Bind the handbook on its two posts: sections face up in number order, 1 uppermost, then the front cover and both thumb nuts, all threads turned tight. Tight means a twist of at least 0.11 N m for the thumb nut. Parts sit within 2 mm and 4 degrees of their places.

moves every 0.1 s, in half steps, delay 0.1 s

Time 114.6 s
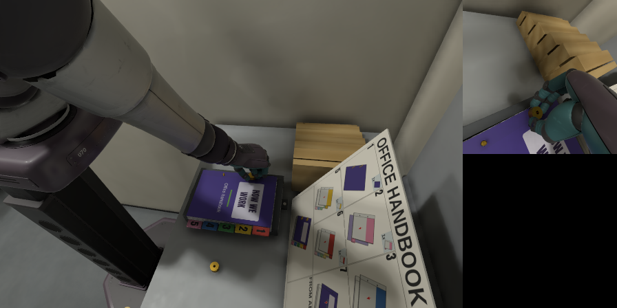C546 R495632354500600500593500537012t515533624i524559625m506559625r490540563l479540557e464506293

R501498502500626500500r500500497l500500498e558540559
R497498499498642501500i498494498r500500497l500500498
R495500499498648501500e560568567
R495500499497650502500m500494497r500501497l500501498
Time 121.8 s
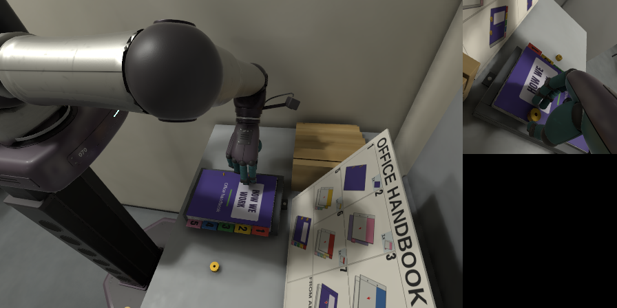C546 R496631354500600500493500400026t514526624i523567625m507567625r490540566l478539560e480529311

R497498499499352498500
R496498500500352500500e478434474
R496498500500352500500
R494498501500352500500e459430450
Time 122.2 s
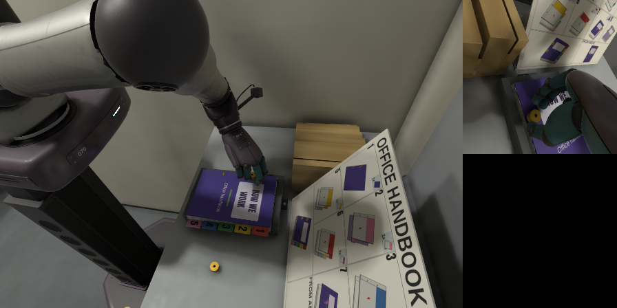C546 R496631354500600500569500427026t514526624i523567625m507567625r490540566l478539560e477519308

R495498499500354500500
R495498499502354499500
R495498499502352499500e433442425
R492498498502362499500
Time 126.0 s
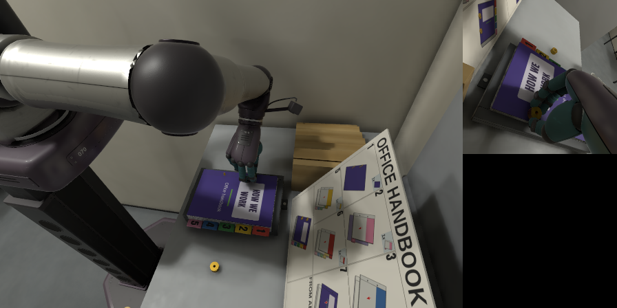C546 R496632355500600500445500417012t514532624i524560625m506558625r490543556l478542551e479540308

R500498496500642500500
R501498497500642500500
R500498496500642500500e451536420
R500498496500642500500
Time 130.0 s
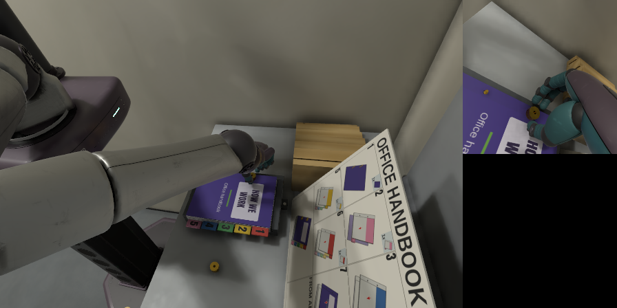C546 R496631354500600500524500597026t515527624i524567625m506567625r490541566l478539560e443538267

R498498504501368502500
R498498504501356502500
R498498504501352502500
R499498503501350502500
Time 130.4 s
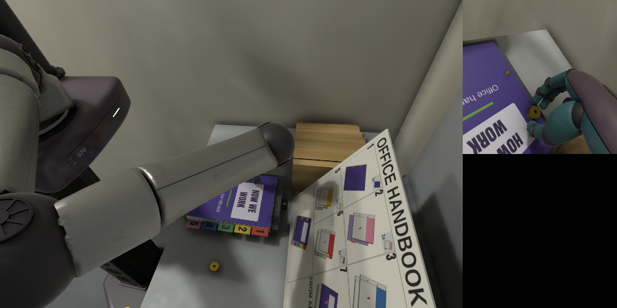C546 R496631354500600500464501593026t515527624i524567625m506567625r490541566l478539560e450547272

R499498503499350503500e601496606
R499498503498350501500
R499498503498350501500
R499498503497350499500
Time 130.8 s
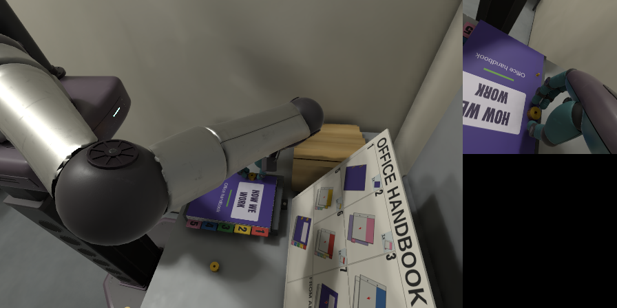C546 R496631354500600501404500527026t515527624i524567625m506567625r490541566l478539560e469546292

R499498503497352499500e558468591
R498498501497352499500
R498498501497350499500
R499496498497350499500
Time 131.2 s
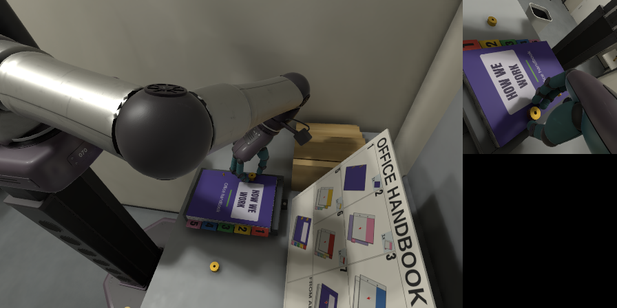C546 R495631354500600501415500448026t515527624i524567625m506567625r490541566l478539560e477541305

R499496498497350499500e518450543
R499498498497352499500
R498498501499352498500
R498498501499352498500
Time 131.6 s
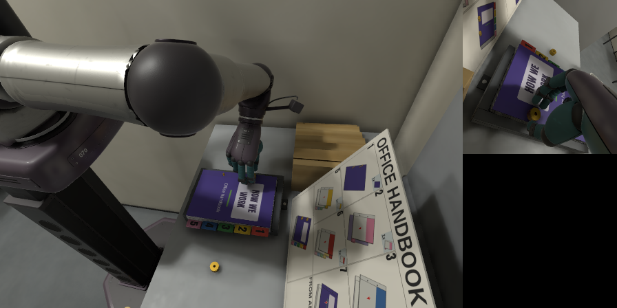C546 R496631354500600500481500402026t515527624i524567625m506567625r490541566l478539560e479532310

R496498500499352498500e486432485
R496498500500352500500
R495498499500352500500
R495498499500352500500e458424448
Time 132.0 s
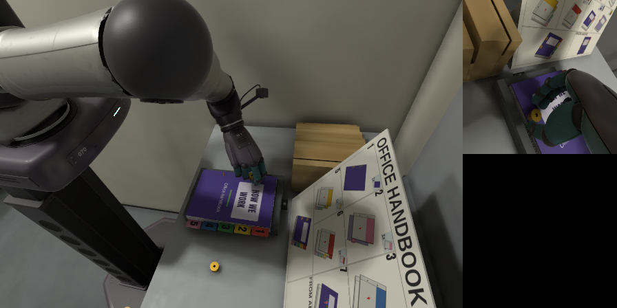C546 R496631354500600500551500414026t515527624i524567625m506567625r490541566l479539560e478524308

R495496499500352500500
R495498499502352499500
R495496499502352499500e432438431
R492498498500362500500
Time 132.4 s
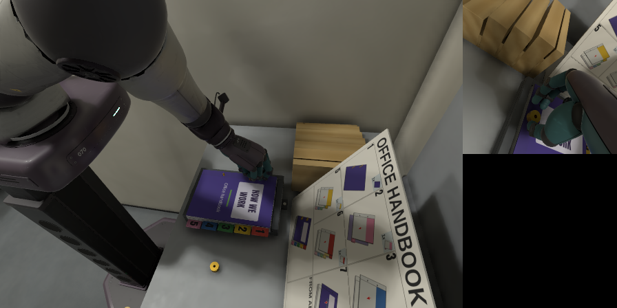C546 R496630355500600500599500490026t515527624i524568625m506567625r490541566l479539560e468509298

R493498495500402500500
R494500494500446500500
R497500495
hold
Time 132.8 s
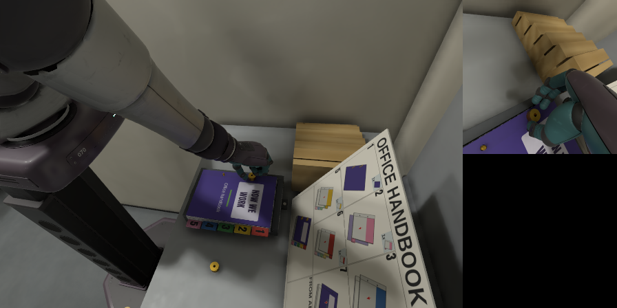C546 R495630354500600500591500541026t515527624i524567625m506567625r490541566l479539560e463505293

hold
hold
R497504499
R496508500t500504500i500497500m500495500
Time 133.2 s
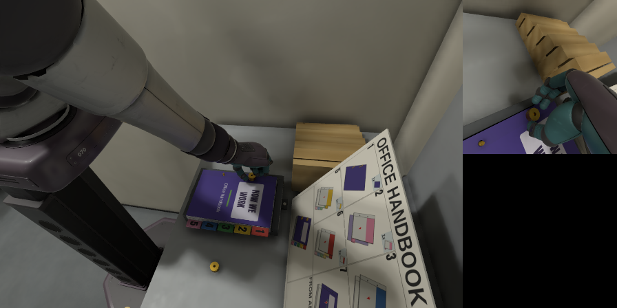C546 R496630354500600500591500542026t515527624i524567625m506567625r490541566l479539560e462505292

R496508500
Rt500504500i500497500m500495500
R498502501t500504500i500497500m500495500
Rt500504500i500497500m500495500
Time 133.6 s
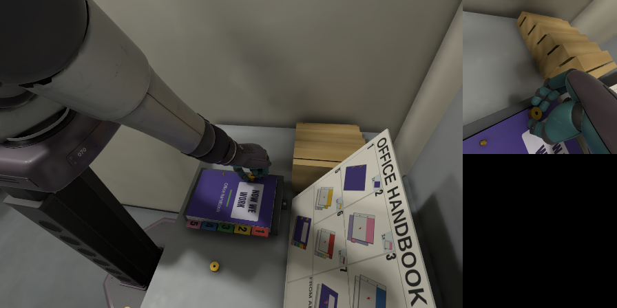C546 R495632354500600500591500542018t515530624i524564625m506562625r490541566l479539560e463507292

Rt500499500i500496501m500499500
hold
Ri500495500
R497500499i500493500
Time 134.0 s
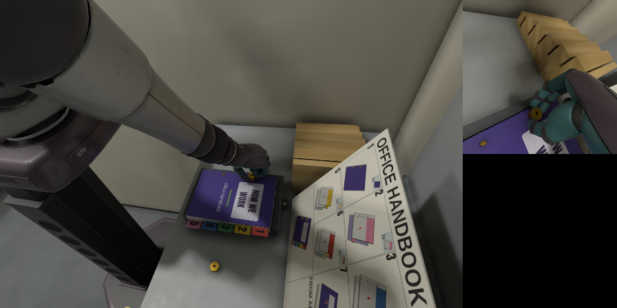C546 R495632354500600500591500542016t515529624i524560626m507561626r490541566l479539560e463507292

Rt501505499i499496499m500497499
Rt501513496i498494497m499493497r500500498l500500498
Rt502520493i498491495m499490495r500500497
R499498498500506500500t502522492i498488495m499489495r500500497l501500497
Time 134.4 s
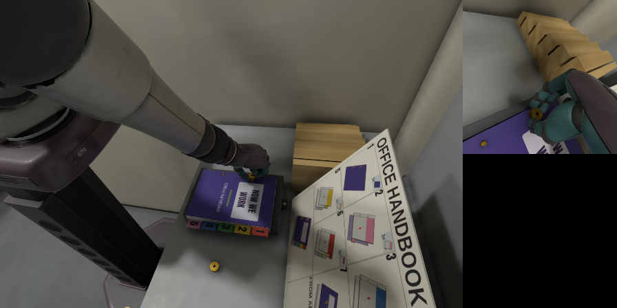C546 R495632354500600500591500542013t515532624i524559626m506560625r490541565l478539559e463507292

R500498500500544500500t502515496i498491497m500492497r500500497e518512515
R501498502500588500500r500500497l501501498
R498498501500622500500i498493497r500500497l501500498
R497498499500638500500t503519494i498493497m500491496r500500497l500500498e560558560
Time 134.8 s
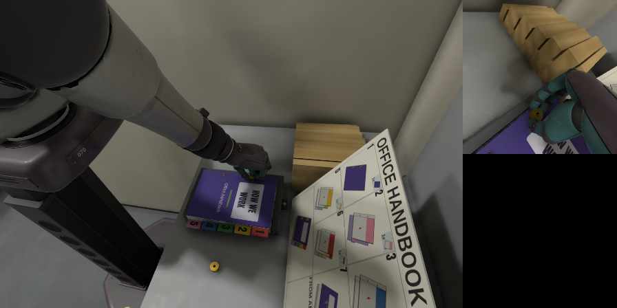C546 R496632354500600501599500516012t514531624i524557625m506559625r490540561l479540556e465509293

R495498499498644501500t504522492i498492497m499490495l500500498
R495498499498646501500t505524491i498491496m499489494r500501497l500500498e551582556
R496498500497646502500l500501498
R494498501497646502500t505522492i498490496l500501498
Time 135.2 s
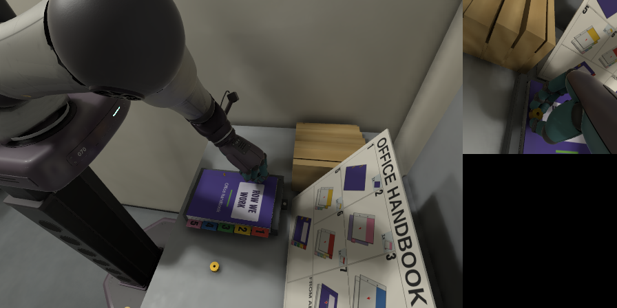C546 R496632354501600501574500433011t513533624i524557625m506559625r490541558l479540553e476522305

R494498501498644501500m500488495r499501499e527576538
R494498501498646501500
R496498500498646501500e511574507
R496498500499646503500t507522492m499487494r500501499l500501499
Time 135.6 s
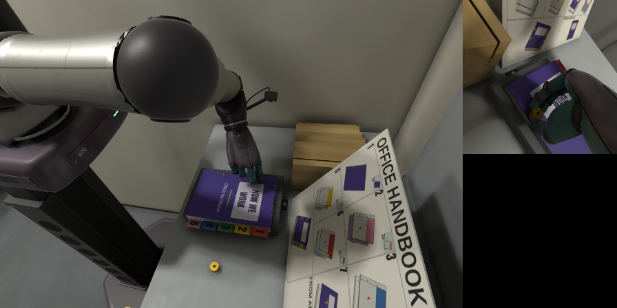C546 R496632354501600500502500400011t511533623i524557625m506560625r490542557l478541552e479533309

R496498500501644502500t507515496i499493498m499490496e501536497
R497498499501638502500i499494498r500501499
R498496501500612500500t508516495i498493497
R498498501500582500500t507515495
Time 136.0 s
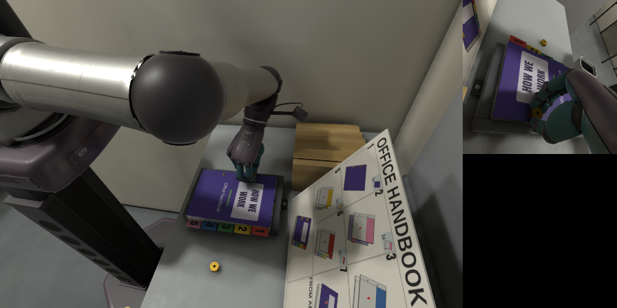C546 R496632354500600499433500426011t512533624i524557625m506560625r490543556l478542551e479539308

R498498501500552500500
R497498499500532500500t507517494i498492497m500489494
R497498499500518500500t508519493i498491497m500488494
Rt508522492i498490497m499487494
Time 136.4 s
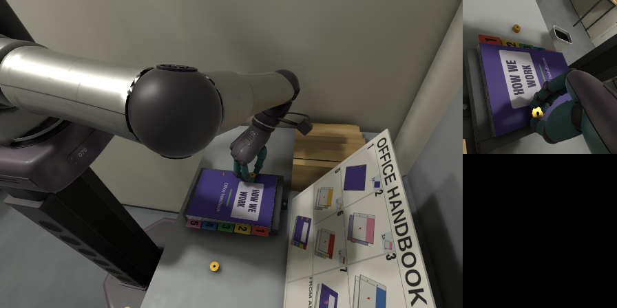C546 R496632354500600499417499444011t512533624i524557625m506560625r490543556l478542551e478541306

Rm499487494
Ri497490496
Rt509522492
hold
Rt505511497i499495498m500493497
Rt500501500i501500500m500499500
Rt500498500i500502500m500502500
Rt500496500i500504500m500504500
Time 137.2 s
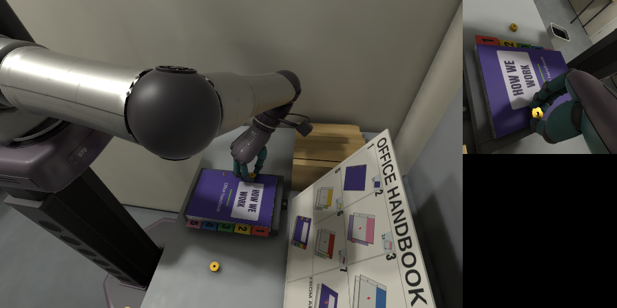C546 R496632354500600499416499445013t512532624i525558625m506561626r490543556l478542551e478541306

Rt502493500i500509500m500507500r500499502l500499501
Ri500510500m500506500r500497503l501497503
Rt502498500i499506500m500503500r500498506l500499504
Rt502500500i499501500r500499504l500499503
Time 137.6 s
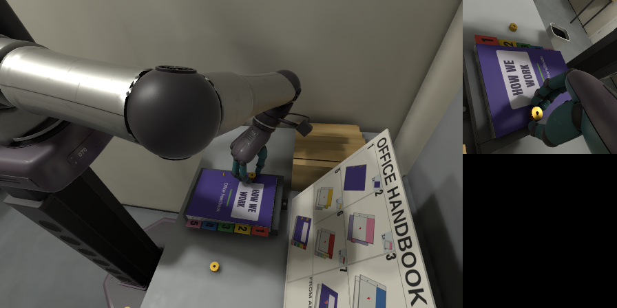C546 R496632354500600499416499445027t513526624i524568625m506567626r490541558l478540553e478541306

R499494498502496499500r500500503l501499505
R499490498502488499500r500500502
R497488499502468499500r500500502l501500504
R497490499500440500500r500500502l500500502
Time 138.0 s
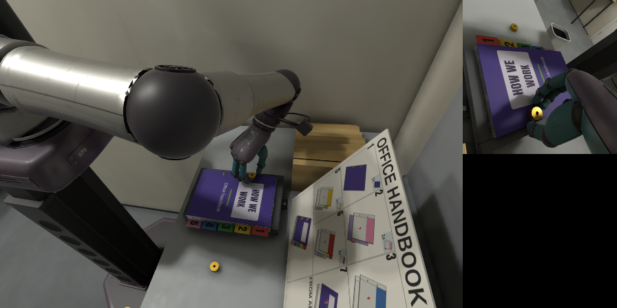C546 R496631354500600500418500443027t515526624i524567625m506567625r490540563l479539558e478540306

R498494501500416500500r500500502
R498498501500404500500r500500502e511468526
R498498501500398500500r500500502
R497498499500398500500
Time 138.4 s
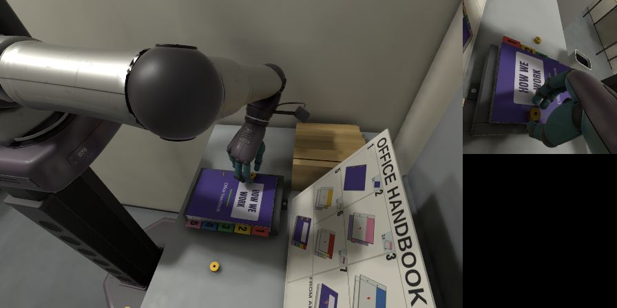C546 R496630354500600500445500417027t515526624i524567625m506567625r490540565l478539559e479536309

R497498499497414499500e502470508
R497498499499444498500
R497498499
R497498499500492500500
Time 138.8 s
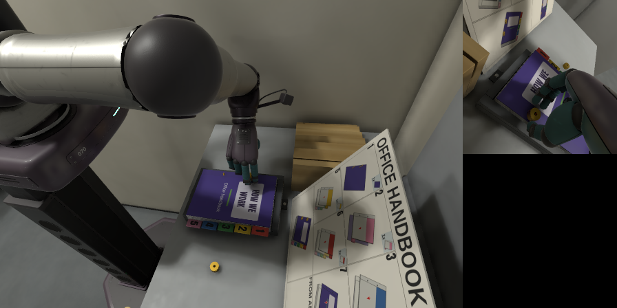C546 R496630355500600500493500400027t515526624i524567625m506567625r490540566l479539560e480531311

hold
hold
R496504498
R496510498t500504500i500496500m500495500
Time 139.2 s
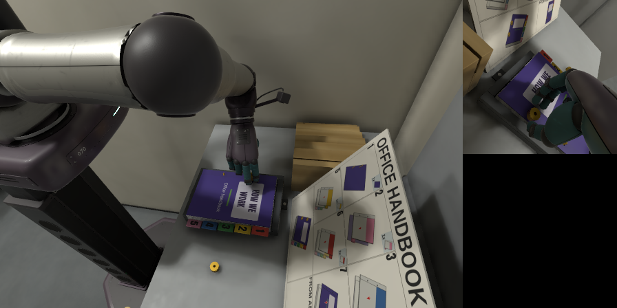C546 R496630355500600500495500400027t515526624i524567625m506567625r490540566l479539560e480531311

R496510498
Rt500504500i500495500m500494500
Rt500504500i500495500m500494500
Ri500495500m500494500
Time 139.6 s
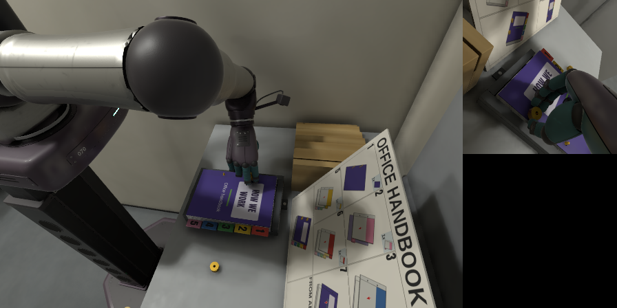C546 R495632354500600500495500400016t515530624i524562625m506561626r490540566l479539560e480532311

Rt500499500i500495500m500499499
Rt500504499i500498499m500496498
Rt502517495i499493497m500491496r500500498l500501498
Rt502523492i498491496m500489495r500500497l501500497
Rr500500497l501501497
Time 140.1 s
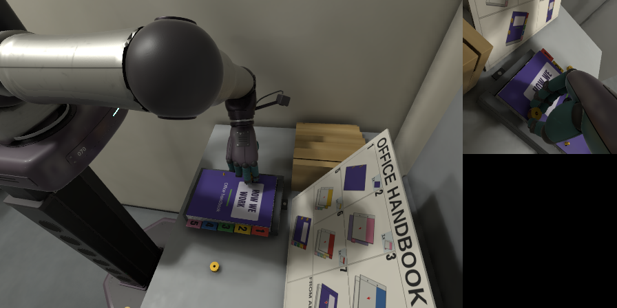C546 R495632354500600500495500400012t515532624i524559625m506559625r490540565l478539558e480532311

R499498498500504500500i498490497m499489495r500500497l501501497
R499498498500526500500r500500497
R499498498500554500500r500500497l500500498
R499500498500574500500r500500497l500500498
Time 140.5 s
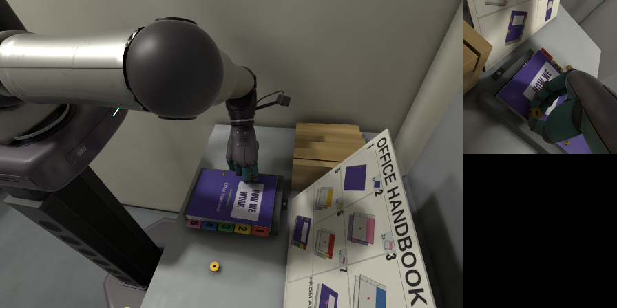C546 R495632354500600500488500401011t515533624i524559625m506559625r490540561l479540555e480533311

R499500498500582500500l500500498
R497498499500580500500t505520493r500501497l500501498
R497498499500574500500t507522492m499487494l500501498e493528481
R497498499500564500500t509524491i498491496m499485493
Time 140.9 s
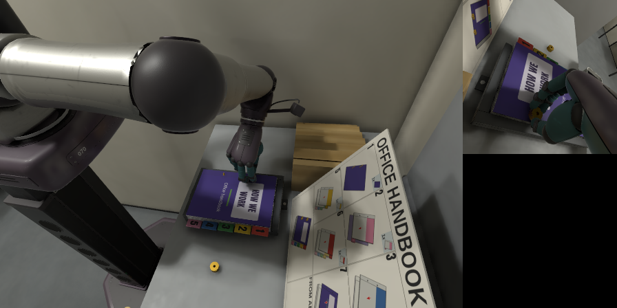C546 R496632354500600499447499415010t510533623i524557625m506560626r490541558l479541552e479537309

R497498499500554500500t510527489i497489495m499483492r500501499l500501499
R497498499502542499500t511529488
R497498499502534499500i497489495r499501499
R497498499502524499500t512529487r499501499
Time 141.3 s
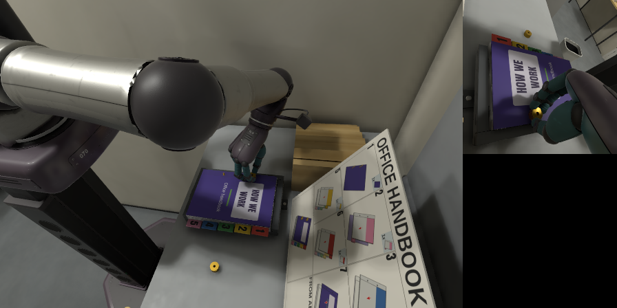C546 R496632354500600499424499434010t510534623i524557625m505559626r490542556l478542551e478540307

R497498499500518500500
hold
R497498499500506500500t513528488i496487495r500501500
hold
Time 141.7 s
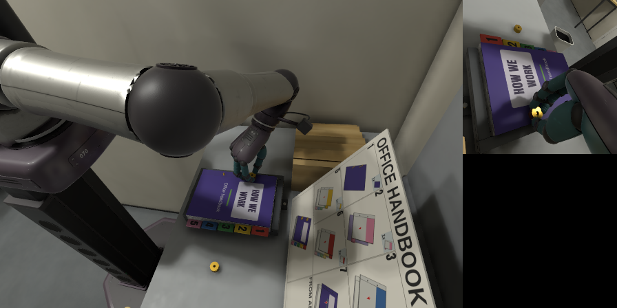C546 R496632354500600500419499442009t510535623i524557625m505559626r490542556l478542551e478540306

hold
Rt511522492i498489496m500487494
Rt504508498i499496499m500496498
Rt500499500i500501500m500501500
Rt500497500i500503500m500503500
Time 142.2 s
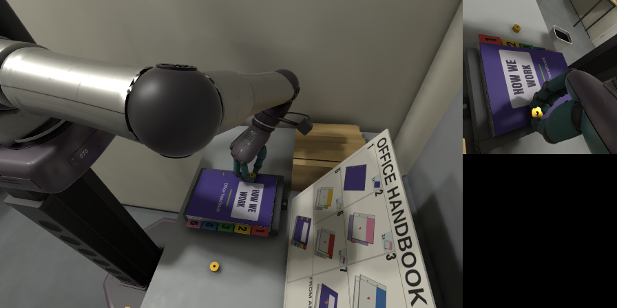C546 R496632354500600500418499442011t510533624i524558625m505559626r490543556l478542551e478540306

Rt500496500i500505500m500505500
Rt503489500i500513499m501513499r500498503l501498502
Rt504490501i499512500m501510500r500497504l500499503
Rt504494501i499507501r500498506l501498506
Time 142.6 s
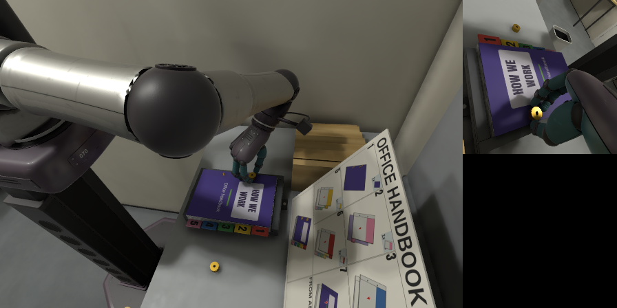C546 R495632354500600500418500442028t512525624i524568625m505569625r490541558l478541552e478540306

Ri499501501m501500500l500499504
Ri500499500
Rr500500502l500500502
Rr500500502
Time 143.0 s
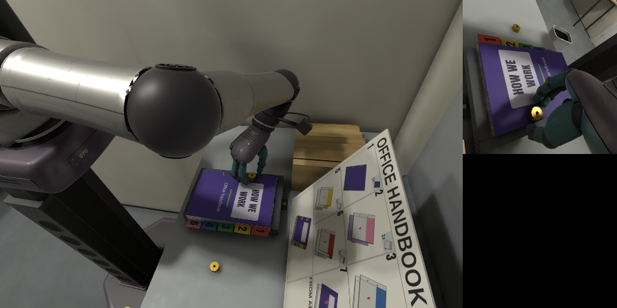C546 R496632354500600500418500443035t514522625i524571625m506571625r490540564l478539558e478540306

Rr500500502
Rr500500502l501500501
hold
Rl500500501
hold
R497492499
R497480499
R496468493500492500500
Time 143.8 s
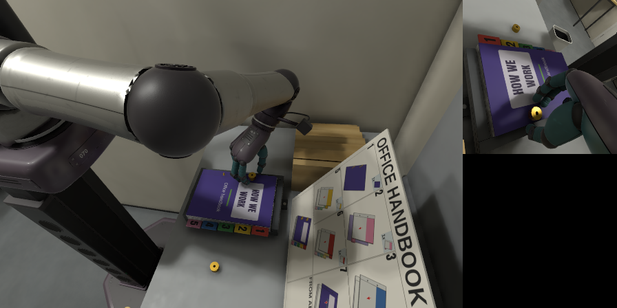C546 R495631354500600500418500443035t514522625i524571625m506571625r490540566l478539559e478540306

R493460483500476500500
R486462469500454500500
R479470457500432500500
R474480448500418500500
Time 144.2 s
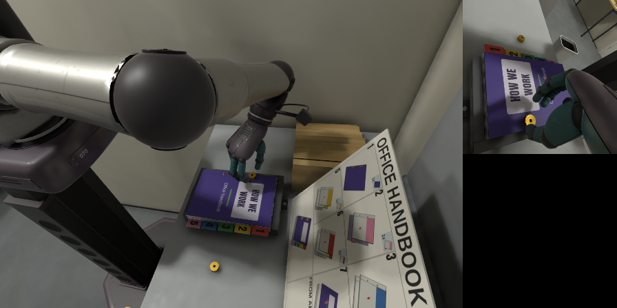C546 R494625351500600500432500427035t514522625i524571625m507571625r490540566l478539559e477533304

R471486443500410500500e479454473
R471490443500408500500e474454464
R471492443500408500500
R473494442500408500500
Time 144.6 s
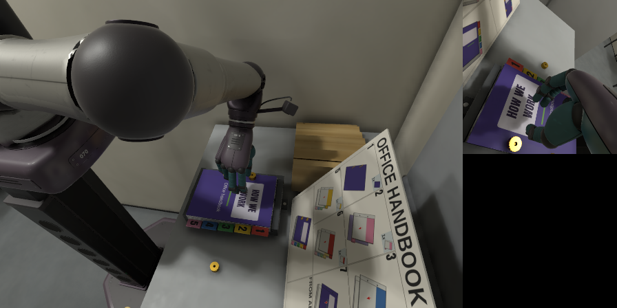C546 R490624343500600500469500405035t514522625i524571625m507571625r490540566l478539559e474528300

R473498442500408500500
R473498442499408498500e453444455
R471498443499408498500e446444451
R471500443499408498500e438442446
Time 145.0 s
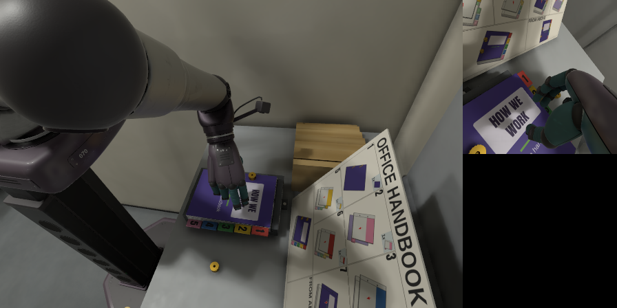C546 R486623332500600500527500404035t514522625i524571625m507571625r490540566l478539559e466516291

R471500443500408500500e428440445
R471502443500408500500e419440445
R470504444500408500500e409442444
R470506444500408500500e401444444
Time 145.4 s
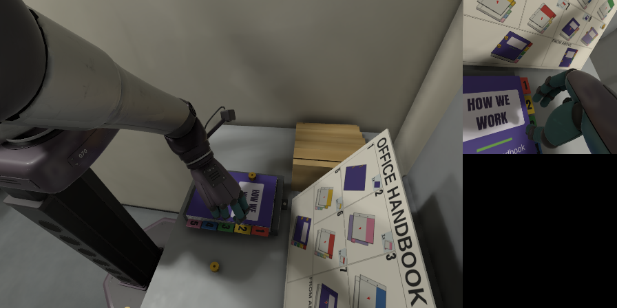C546 R482624323500600500571500430035t514522625i524571625m507571625r490540566l478539559e454507282

R470506444500408500500e392448445
R471508443500408500500e383456446
R471512443500408500500
R473516442501408497500
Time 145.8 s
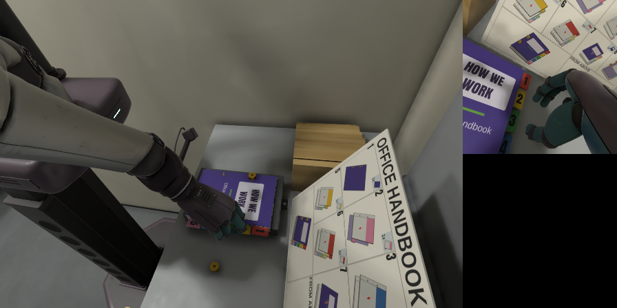C546 R478625314500600500597500474035t514522625i524571625m507571625r490540566l478539559e436499274

R470520441502408499500
R470524441502406499500
R469526439500406500500
R472524440500416500500
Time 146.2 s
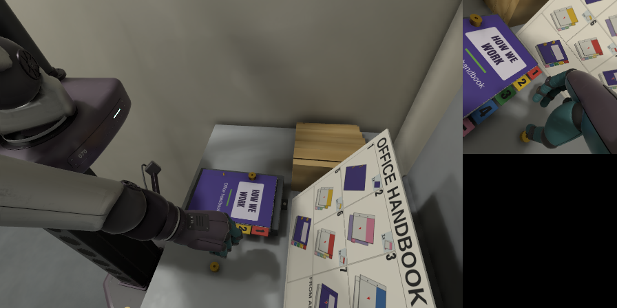C546 R473629306500600501597500526035t514522625i524571625m507571625r490540566l478539559e414502264

R478520446497430499500
R485514458499452498500
R493508476499472498500
hold
